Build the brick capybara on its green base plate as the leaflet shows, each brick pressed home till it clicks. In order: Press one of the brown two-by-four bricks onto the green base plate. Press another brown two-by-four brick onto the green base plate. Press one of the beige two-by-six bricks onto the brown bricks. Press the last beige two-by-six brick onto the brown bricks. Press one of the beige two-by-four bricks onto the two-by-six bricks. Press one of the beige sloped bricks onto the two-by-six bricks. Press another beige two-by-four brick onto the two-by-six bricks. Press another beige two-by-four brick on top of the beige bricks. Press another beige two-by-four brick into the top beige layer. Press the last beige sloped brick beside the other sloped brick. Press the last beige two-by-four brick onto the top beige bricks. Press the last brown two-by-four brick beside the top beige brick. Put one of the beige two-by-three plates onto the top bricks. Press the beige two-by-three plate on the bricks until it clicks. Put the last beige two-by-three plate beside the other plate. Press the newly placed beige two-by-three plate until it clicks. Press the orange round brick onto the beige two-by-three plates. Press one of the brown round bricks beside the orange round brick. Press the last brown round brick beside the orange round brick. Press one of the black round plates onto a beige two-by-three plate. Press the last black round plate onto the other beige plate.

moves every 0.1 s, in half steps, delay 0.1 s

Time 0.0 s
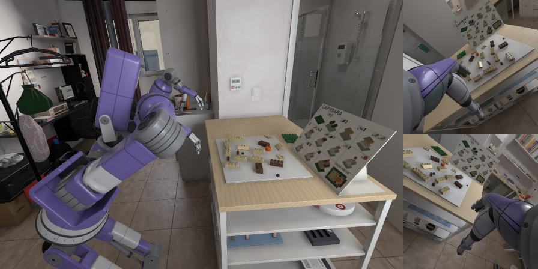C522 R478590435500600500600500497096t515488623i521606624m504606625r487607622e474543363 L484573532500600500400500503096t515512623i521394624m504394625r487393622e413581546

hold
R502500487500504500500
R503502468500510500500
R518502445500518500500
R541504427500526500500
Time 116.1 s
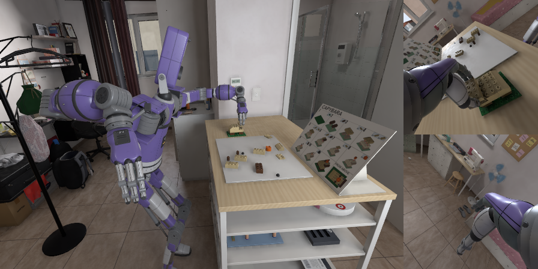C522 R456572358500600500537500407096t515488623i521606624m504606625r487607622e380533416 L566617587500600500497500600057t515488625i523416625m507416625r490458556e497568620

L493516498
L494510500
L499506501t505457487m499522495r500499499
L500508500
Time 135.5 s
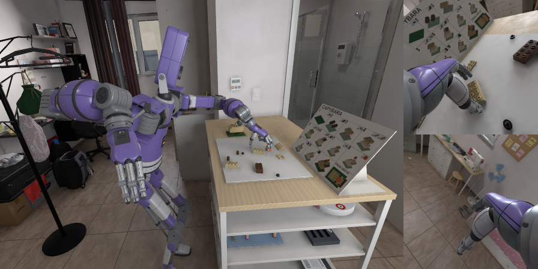C522 R456572358500600500537500407096t515488623i521606624m504606625r487607622e380533416 L577628504500600500408500540078t515500624i524407625m506406625r490460566e527578585

L500516500
hold
hold
hold
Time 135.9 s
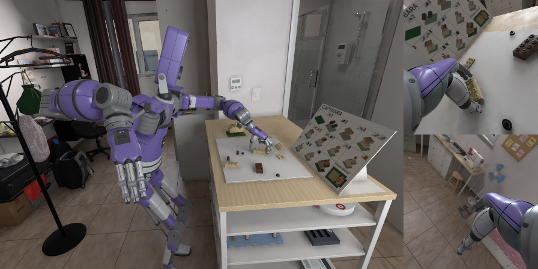C522 R456572358500600500537500407096t515488623i521606624m504606625r487607622e380533416 L577631504500600500408500540078t515500624i524407625m506406625r490460566e527579585

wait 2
Lt500495500i500505500m500505500
hold
Lt500495500i500505500m500505500
Lt500495500i500505500m500505500
Lt500495500i500505500m500505500
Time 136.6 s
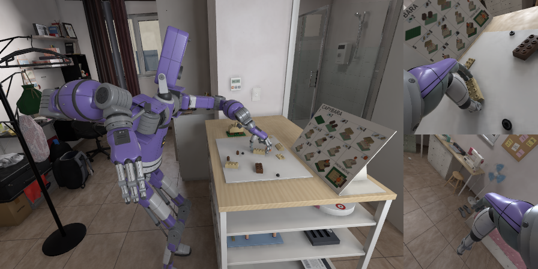C522 R456572358500600500537500407096t515488623i521606624m504606625r487607622e380533416 L577631504500600500408500540068t515495624i524412625m506411625r490460566e527579585

Lt500496500i500505500m500505500
Lt500496500i500505500m500505500
Lt499500500i500501500m501500500
Lt501484499i499507500m500506499r500500499
Lt502467494i499515498m500514497r500500497
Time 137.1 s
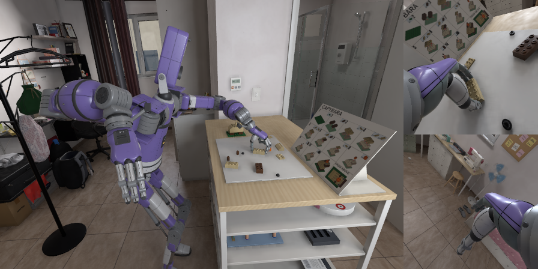C522 R456572358500600500537500407096t515488623i521606624m504606625r487607622e380533416 L577631504500600500408500540061t515493624i524417625m506416625r490460566e527579585

Lt504455489i498522497m499521495
Lt503458489r500500497
L500490500t504456488i498524496m499523494r500500497
L500470500
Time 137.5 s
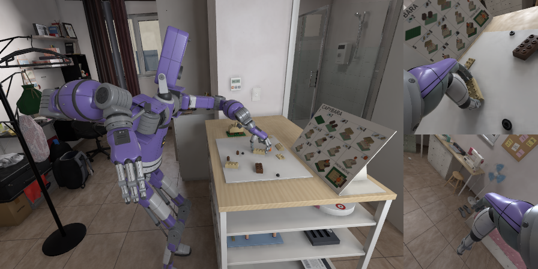C522 R456572358500600500537500407096t515488623i521606624m504606625r487607622e380533416 L577631504500600500408500540057t515489624i523417625m506417625r490460563e527579585

L498448513500498500500r500500497
L496432534500494500500
L489436565500488500500t503456487r500499497
L485452598500484500500e459468573
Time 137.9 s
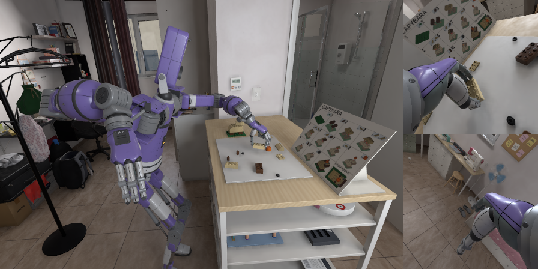C522 R456572358500600500537500407096t515488623i521606624m504606625r487607622e380533416 L576621508500600500408500538057t515489625i523417625m505417625r490460559e526575588

L481468618501482501500
L482472622500480500500r500499499
L481474624500478500500
L481474627501478501500
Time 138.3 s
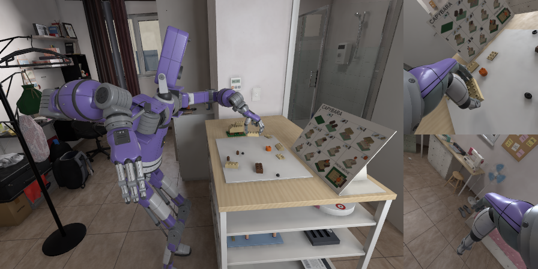C522 R456572358500600500537500407096t515488623i521606624m504606625r487607622e380533416 L573612531501600500403501526057t515489625i523417625m505417625r490458557e515570605

L481478627500480503500r500499499
L481482624500480503500
L483484620501480501500
L484488610500482500500
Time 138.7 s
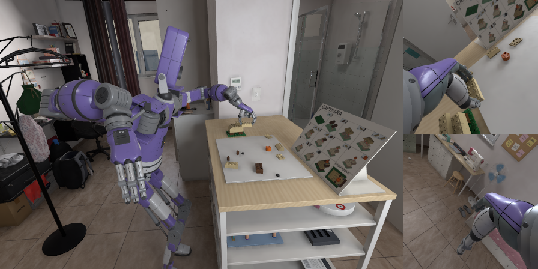C522 R456572358500600500537500407096t515488623i521606624m504606625r487607622e380533416 L569608558500600500401500510057t515489625i523417625m505417625r490457556e497566620

L487498589500484500500
L489510573501488501500
L492518548501492501500
L498524524
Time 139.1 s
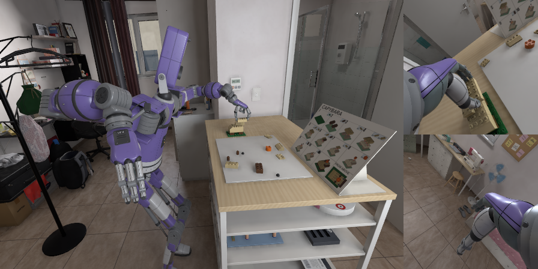C522 R456572358500600500537500407096t515488623i521606624m504606625r487607622e380533416 L566607579500600500400500498057t515489625i523417625m505417625r490457556e483564626

L498520510
hold
L500502500
hold
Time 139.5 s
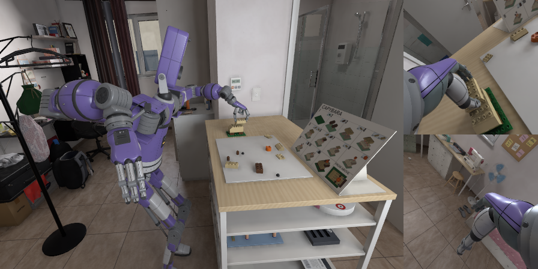C522 R456572358500600500537500407096t515488623i521606624m504606625r487607622e380533416 L566611582500600500400500497057t515489625i523417625m505417625r490457556e481564627

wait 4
L500502497500498500500
L499506496
L497514497
L500520500
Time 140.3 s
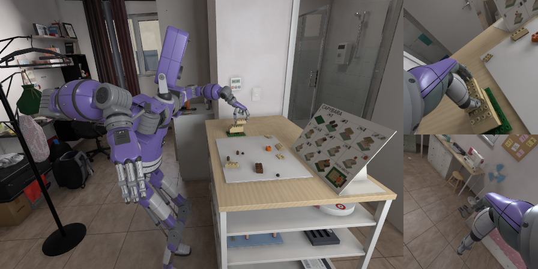C522 R456572358500600500537500407096t515488623i521606624m504606625r487607622e380533416 L566611582500600500400500496057t515489625i523417625m505417625r490457556e481564627

L501520504
L500516506t502456487i499524496
L498510504
L500508503
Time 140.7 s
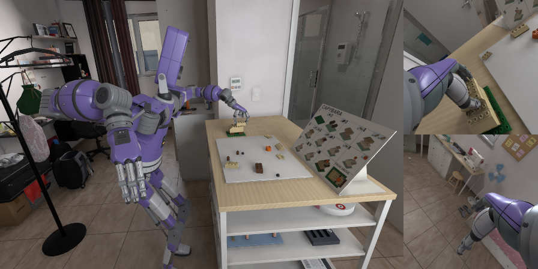C522 R456572358500600500537500407096t515488623i521606624m504606625r487607622e380533416 L565615582500600500400500496057t515489625i523417625m505417625r490457556e481565627

L501510501
L500512500
L500516500
L500520500500500500500
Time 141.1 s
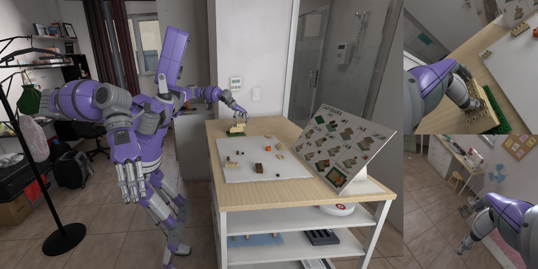C522 R456572358500600500537500407096t515488623i521606624m504606625r487607622e380533416 L565616582500600500400500496057t514489624i524417625m506417625r490457556e481565627

hold
hold
L499508501
L499504501
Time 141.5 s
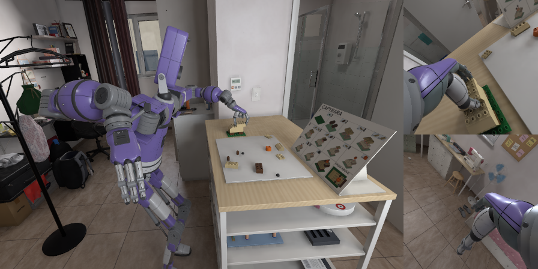C522 R456572358500600500537500407096t515488623i521606624m504606625r487607622e380533416 L566617582500600500400500496057t514489624i524418625m506417625r490457556e481565627

L500504500
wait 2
L500502500t501477497i499512499m500511498
L500500500t500501500i500501500m500501500
Li500499500m500499500
Lt500501500i500498500m500498500
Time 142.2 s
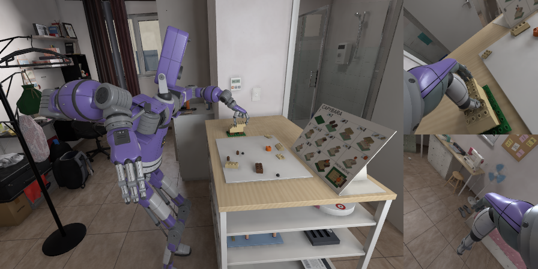C522 R456572358500600500537500407096t515488623i521606624m504606625r487607622e380533416 L566617582500600500400500496059t514491624i524417625m506417625r490457556e481565627

Lt500501500i500498500m500498500
L500496500t500501500i500497500m500497500
L500484500t500508499i500492500m500492500r500501504
L500472500t501509500i500489500m500489500r500501505
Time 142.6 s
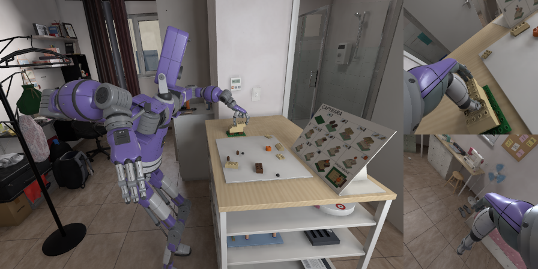C522 R456572358500600500537500407096t515488623i521606624m504606625r487607622e380533416 L565616582500600500400500496065t514494624i524414625m506414625r490457556e481565627

L500462500t501506500i500493500m500493500r500501505
L500456500i500499500m500499500r500501505
L500458500t500499500r500501505
L500464500r500501504
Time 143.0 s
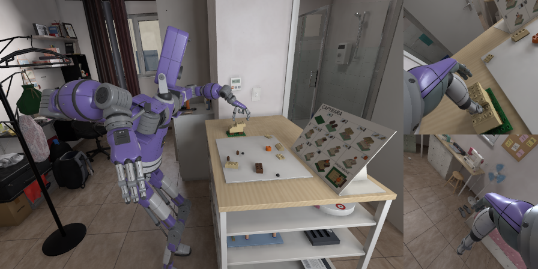C522 R456572358500600500537500407096t515488623i521606624m504606625r487607622e380533416 L565608582500600500400500496080t515501624i524406625m506406625r490459563e481564627

L500480500t500499500
L500494500
hold
L500500500
hold
B499503494
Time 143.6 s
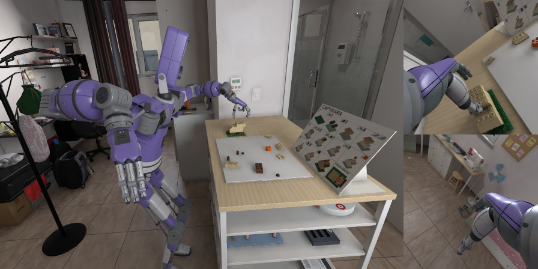C522 R456572358500600500537500407096t515488623i521606624m504606625r487607622e380533416 L565604582500600500400500496078t515500624i524407625m506407625r490460566e481563627

B498509485
B496516474
B495522464
B494527455
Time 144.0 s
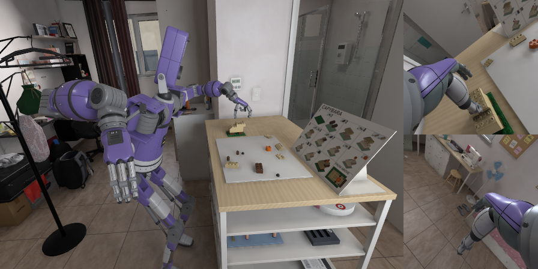C522 R450573360500600500533500406096t515488623i521606624m504606625r487607622e376533422 L568604580500600500400500500078t515500624i524407625m506407625r490460566e486563629

B493531449
B492534444
B492535441
B492536440
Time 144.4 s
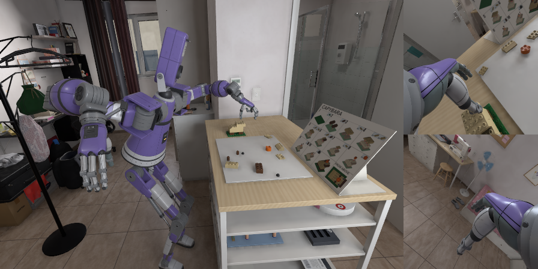C522 R428573373500600500519500402096t515488623i521606624m504606625r487607622e364533444 L577604572500600500401500515078t515500624i524407625m506407625r490460566e503563633

B492535442
B493532446
B494528453
B495524459
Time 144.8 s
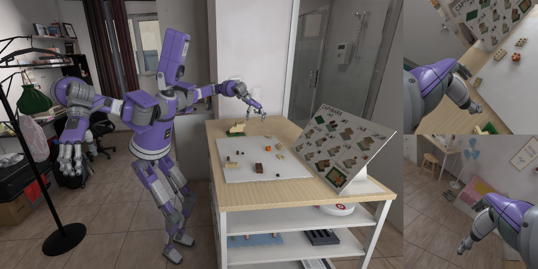C522 R404572391500600499502499400096t515488623i521606624m504606625r487607622e354533472 L586604563500600500405500531078t515500624i524407625m506407625r490460566e523563634

B496518468
B497511480
B498505491
hold
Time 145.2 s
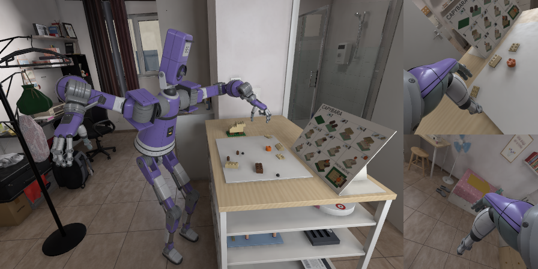C522 R393572403500600499492499400096t515488623i521606624m504606625r487607622e351533489 L591605555500600500409500541078t515500624i524407626m506407625r490460566e535563633

hold
hold
hold
hold
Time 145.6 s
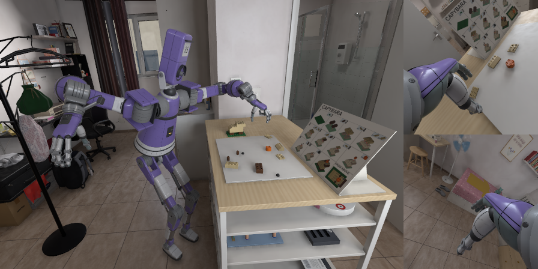C522 R392572403500600500492500400096t515488623i521606624m504606625r487607622e351533489 L591604555500600500409500541078t515500624i524407625m506407625r490460566e535563633

hold
hold
L506500489500508500500
L512500478500520500500
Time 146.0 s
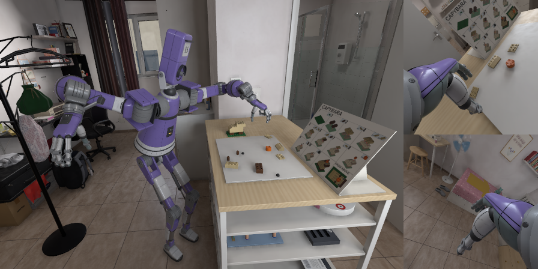C522 R392572403500600500491500400096t515488623i521606624m504606625r487607622e351533489 L591604555500600500409500542078t515500624i524407626m506407625r490460566e535563633

L519500461500532500500
L525500450500540500500
L529500440500550500500
L534500436499556499500
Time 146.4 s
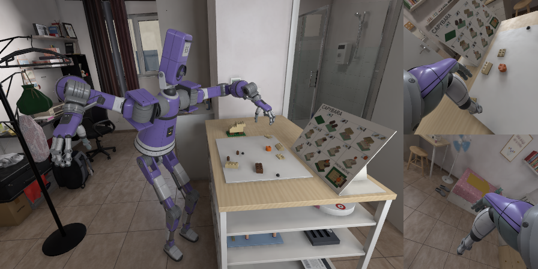C522 R392572403500600500491500400096t515488623i521606624m504606625r487607622e351533489 L595604546500600501423499564078t515500624i524407626m506407625r490460566e540565628

L534500433499556499500
L534500433500556500500
L534500431500558500500
L534500433499558499500
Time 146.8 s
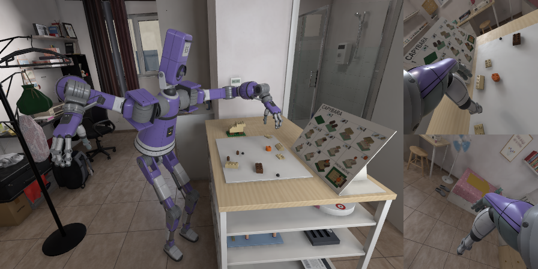C522 R392572403500600500491499400096t515488623i521606624m504606625r487607622e351533489 L602604531499600500456499590078t515500624i524407626m506407625r490460566e549568614

L535502435499556499500e535500402
L532508438500554497500e531498392
L523540454500538497500
L514572474499522499500
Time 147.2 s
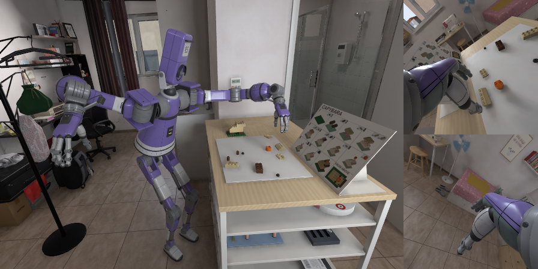C522 R392572403500600499491499400096t515488623i521606624m504606625r487607622e351533489 L609606517500600500495500600078t515500624i524407626m506407625r490460566e557569593

L507578493501508499500
L503566500
L500548500
L500532500
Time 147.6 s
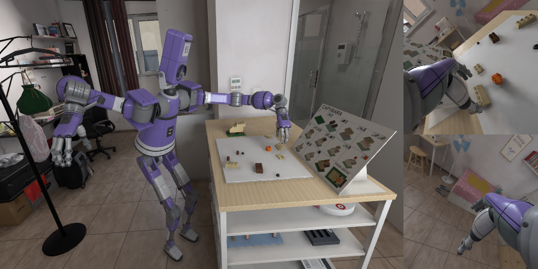C522 R392572403500600500491500400096t515488623i521606624m504606625r487607622e351533489 L610621515500600500502500600078t515500624i524407626m506407625r490460566e557576585

L500514500
hold
hold
L500516503
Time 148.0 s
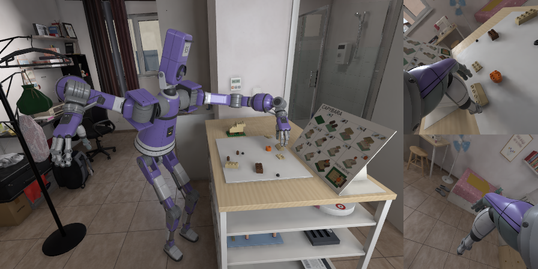C522 R392572403500600500491500400096t515488623i521606624m504606625r487607622e351533489 L610624515500600500501500600078t515500624i524407626m506407625r490460566e557578585

L500530503
L499538501
L500534500
L500528500
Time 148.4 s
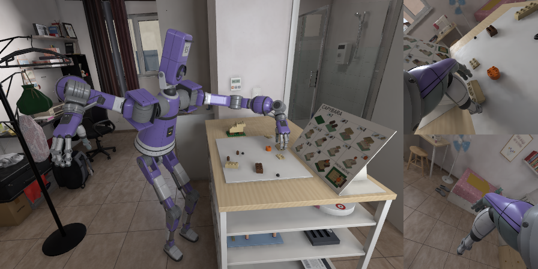C522 R392572403500600500491500400096t515488623i521606624m504606625r487607622e351533489 L610630516500600500501500600078t515500624i524407626m506407625r490460566e557580585

L500518500
L499510501
hold
L499504501500500500500m501500500
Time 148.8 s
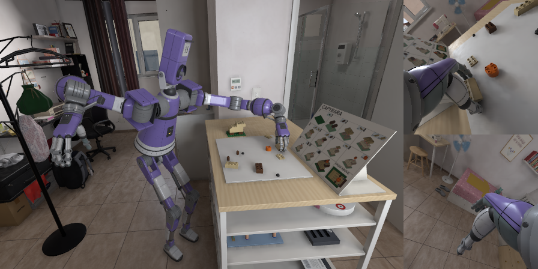C522 R392572403500600500491500400096t515488623i521606624m504606625r487607622e351533489 L610633515500600500501500600078t515500624i524407626m506407625r490460566e556582585

Lm501500501
hold
hold
Lt500494500i500504500m501505500
hold
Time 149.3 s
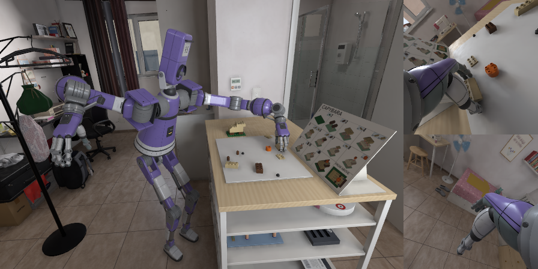C522 R392572403500600500491500400096t515488623i521606624m504606625r487607622e351533489 L610633515501600499501501600078t515500624i524407626m506407625r490460566e556582586

Lt500494500i500504500m500505500
Lt500494500i500504500m500505500
Lt500494500i500505500m500505500
L501504501t500495500m500505500
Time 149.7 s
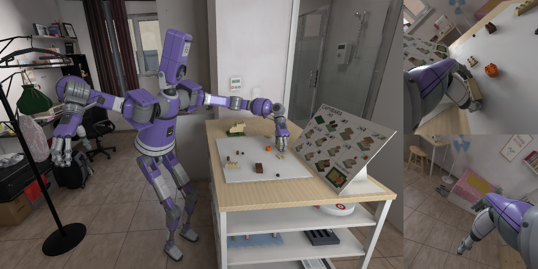C522 R392572403500600500491500400096t515488623i521606624m504606625r487607622e351533489 L610633515501600499501501600067t515494624i524412625m506411625r490460566e556582586

Lt500495500i500505500m500505500
Lt500495500i500505500m500505500
Lt500499500i500499500m500505500
Lt500492500i500503500m500503500
Lt501475497i499511499m499510498r500500498
Lt503460491i498519497m499517496r500500497
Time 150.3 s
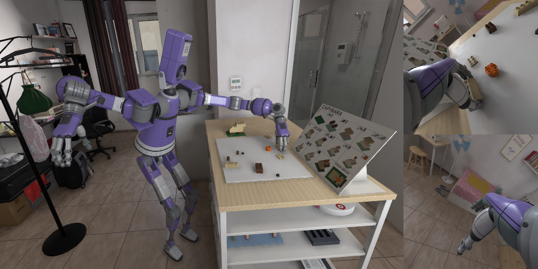C522 R392572403500600500491500400096t515488623i521606624m504606625r487607622e351533489 L610633515500600500501500600061t515492624i524415625m507416625r490460566e556582585

L499494501t504456488i498522497m499521495
L500474500t504456488i498523497m500522495r500500497e504482504
L494450508r500500497e503472521
L479432525i499524496
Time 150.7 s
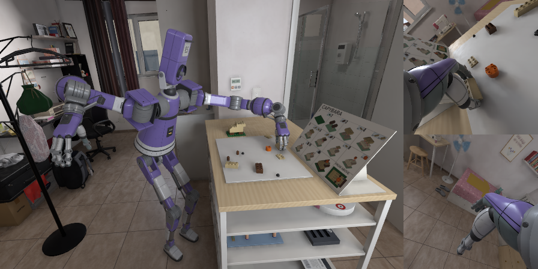C522 R392572403500600500491500400096t515488623i521606624m504606625r487607622e351533489 L610631516500600500501500600057t515489624i523416625m506416625r490459562e557580586

L460436551t503456487r500500497
L439456575499498501500
L424474592
L421476597500498503500t504456487i498523496r500499498
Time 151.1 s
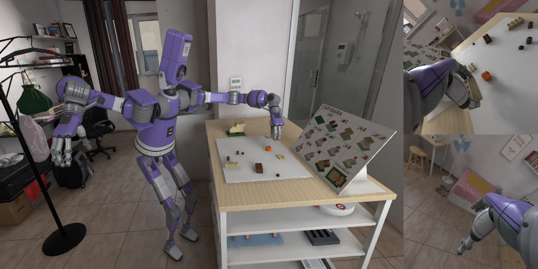C522 R392572403500600500491500400096t515488623i521606624m504606625r487607622e351533489 L602619526501600500500500600057t515489624i524417625m507417625r490459559e554575602

L421476597501498501500
L420476596501498501500
L417478599500498503500t505456487r500499499
L420478599500498503500
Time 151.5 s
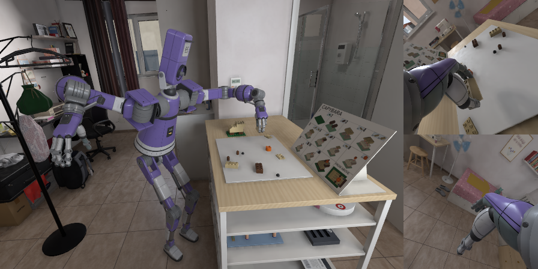C522 R392572403500600500491500400096t515488623i521606624m504606625r487607622e351533489 L585614547501600500499500600057t514489624i524417625m507416625r490458557e540568627

L420480599500498503500e401444578
L421484597500498503500e393450567
L424488592
L430492586500498503500
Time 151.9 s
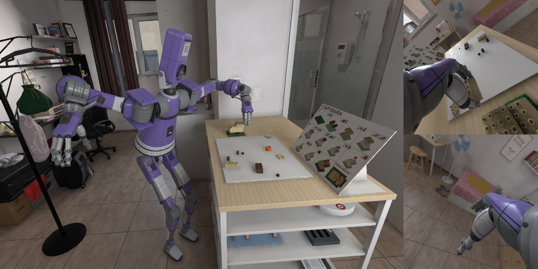C522 R392572403500600500491500400096t515488623i521606624m504606625r487607622e351532489 L568609567501600500497500600057t515489624i524417625m507416625r490458556e519556644

L443496571
L455510555
L470520538501500501500
L485522519
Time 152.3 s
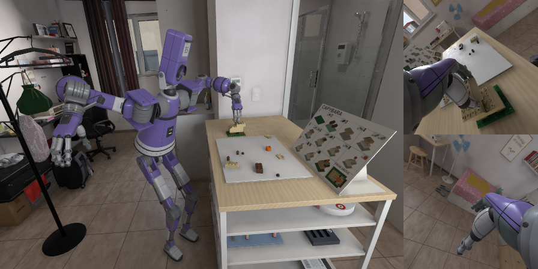C522 R392572403500600500491499400096t515488623i521606624m504606625r487607622e351533489 L555609583500600499496501600057t515489624i524417625m507416625r490458556e500549651

L495518507
L499510501
hold
L500500500
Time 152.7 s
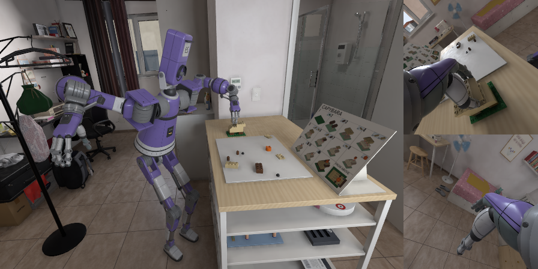C522 R392572403500600500491500400096t515488623i521606624m504606625r487607622e351533489 L553613586500600500495500600057t515489624i524417625m507416625r490458556e497549652

hold
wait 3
L497502503
L494506505500498500500
L496514504
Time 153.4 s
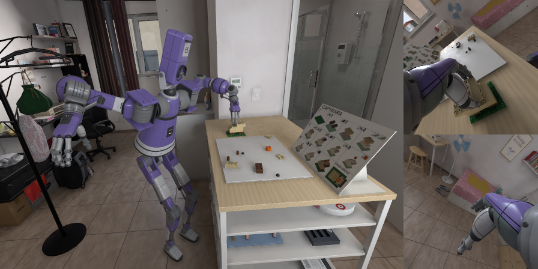C522 R392572403500600500491500400096t515488623i521606624m504606625r487607622e351533489 L553613586500600500496500600057t515489624i524417625m507416625r490458556e497549652

L499522501
L504522499
L507516499
L506510500
